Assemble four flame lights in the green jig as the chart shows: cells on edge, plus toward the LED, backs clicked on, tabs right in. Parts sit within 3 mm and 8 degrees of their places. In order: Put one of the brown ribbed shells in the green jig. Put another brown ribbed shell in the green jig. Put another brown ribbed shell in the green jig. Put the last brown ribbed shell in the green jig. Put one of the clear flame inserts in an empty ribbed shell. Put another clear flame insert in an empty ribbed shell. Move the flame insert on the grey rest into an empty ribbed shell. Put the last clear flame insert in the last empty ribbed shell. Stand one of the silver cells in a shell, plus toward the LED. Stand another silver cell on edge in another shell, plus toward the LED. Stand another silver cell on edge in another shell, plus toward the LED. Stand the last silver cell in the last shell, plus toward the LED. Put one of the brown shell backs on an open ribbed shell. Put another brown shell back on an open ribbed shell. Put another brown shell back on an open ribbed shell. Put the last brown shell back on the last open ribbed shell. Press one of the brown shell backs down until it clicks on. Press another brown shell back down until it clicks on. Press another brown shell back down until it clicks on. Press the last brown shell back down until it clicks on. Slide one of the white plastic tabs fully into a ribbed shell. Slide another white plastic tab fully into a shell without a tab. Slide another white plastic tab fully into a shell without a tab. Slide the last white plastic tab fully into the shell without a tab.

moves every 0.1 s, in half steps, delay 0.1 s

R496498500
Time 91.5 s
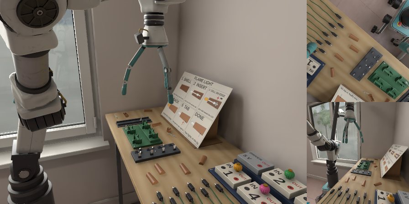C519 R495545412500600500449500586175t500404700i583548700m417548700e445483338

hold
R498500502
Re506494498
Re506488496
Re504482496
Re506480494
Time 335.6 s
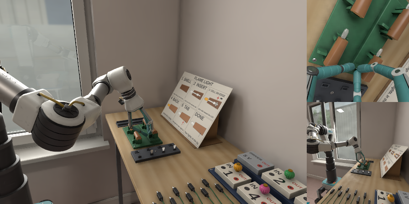C519 R490608462538591515585459533004t500487700i505502698m495502698e437551364

hold
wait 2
R500498500500498500500
R500498498502496500500
R500498498502494500500
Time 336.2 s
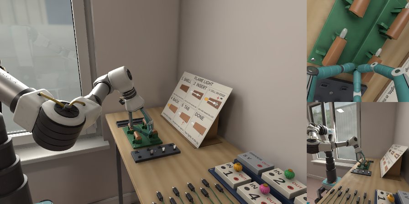C519 R491608462538591515585460533004t500487700i505502698m495502698e438551364

hold
R498496500502496502500
R498496500502496502500
R500498500502494502500
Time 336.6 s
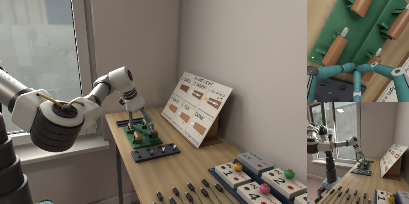C519 R491608462537591517585459535004t500487700i505502698m495502698e437551363

R500498500502494500500
R500498500502496500500
R498498500502496500500
R498498500502496500500
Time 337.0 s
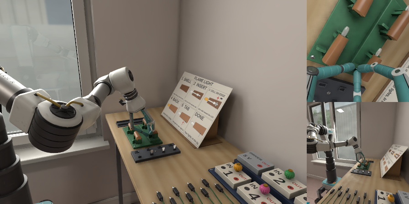C519 R491608462536591520584459537004t500487700i505502698m495501697e437551361

hold
hold
hold
Ri502501500m498501500
hold
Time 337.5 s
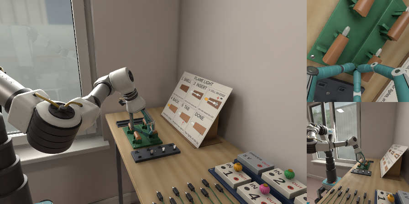C519 R491608462535591521583459538004t500487700i505502698m495501697e437550361

hold
Ri501501500m498502500
hold
Rm498503501
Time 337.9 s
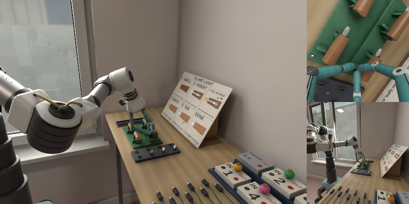C519 R491608462535591521583459538006t500487700i507503698m494502697e437550361

Rm499503501
Ri499500500m500502501
hold
Rm501502501
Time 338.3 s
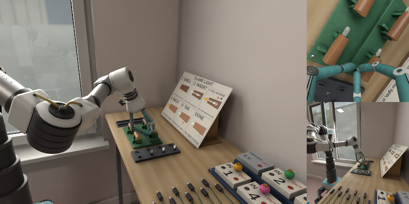C519 R491608462535591521583459538006t500487700i507504698m493502697e437550361

hold
Rm500502501
Rm499502501
R498496500m498503501
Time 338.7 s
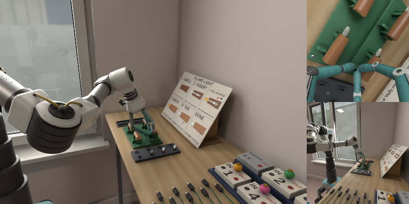C519 R491608462535591521583459538006t500487700i507504698m494502697e437550361

R494486497
R487472492
R485466476m499501500
R487468461i500500501m500499501
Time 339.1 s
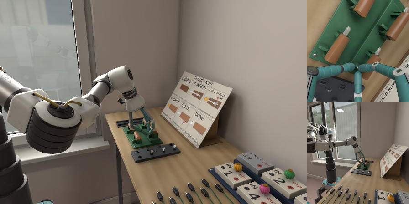C519 R490605461536591521583459538007t500487700i507504698m492505698e437550360

R493480465
hold
R497496496i500500501
hold
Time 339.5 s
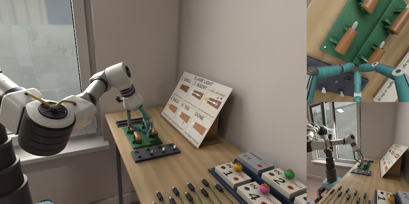C519 R489602456535591521583459538007t500487700i507504699m492504699e436548354

Rm500501501
Ri498499500m502500500
Rm502499500
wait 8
R494508515498504500500
R491518527496510499500
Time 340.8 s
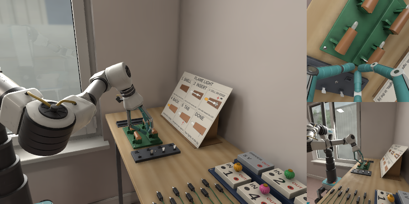C519 R489602456535591521583459538005t500487700i506503699m494503700e436548354

R493526535494512497500e508516545
R498528531494510497500
R503520522496506499500
R506514511
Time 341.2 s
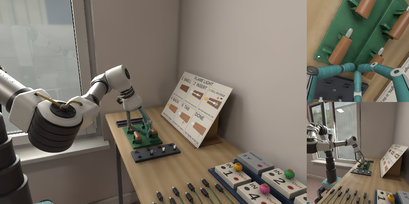C519 R489607461537591516585459534005t500487700i506503699m494503700e437550361

R505504505
hold
hold
hold
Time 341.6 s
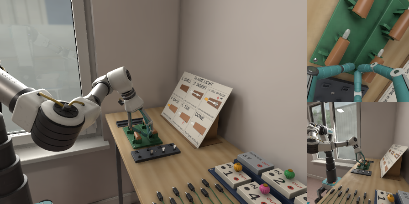C519 R490608462537592515585460533005t500487700i505503699m494503699e437551364

hold
R493484495
R488472487
R491464475
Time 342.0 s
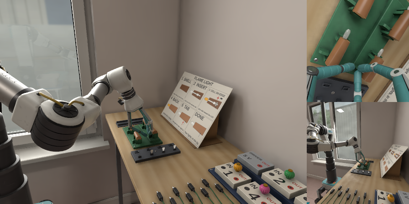C519 R489607461537591515585460534005t500487700i505503699m494503699e437551363

R497466464
R500476472
hold
R497494496
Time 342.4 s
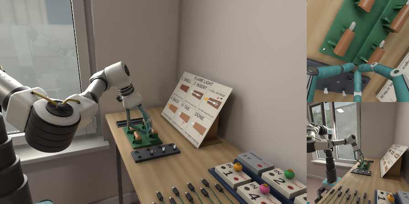C519 R489603456538591515585460533005t500487700i505503699m494503700e437548359

R498498500
hold
R498496502t500501500i505503500m496503500
R499480510501494504500t500499500i507505500m493504500
R503464522499486510500i506504500
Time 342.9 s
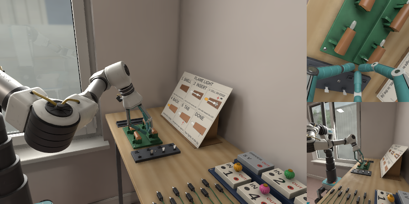C519 R489602456537592515585460534009t500487700i508505699m492505699e437548358

R509456537501472520500m497502500
R511458553502460530500
R515470565507450535500
R515488571511446537500
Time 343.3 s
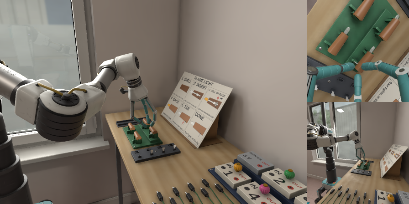C519 R490596463522595521582470548016t500486700i512508699m487507700e441544363

R515514569515446534500
R512536563516452530500
R508548547513464522500
R504548532510476515500
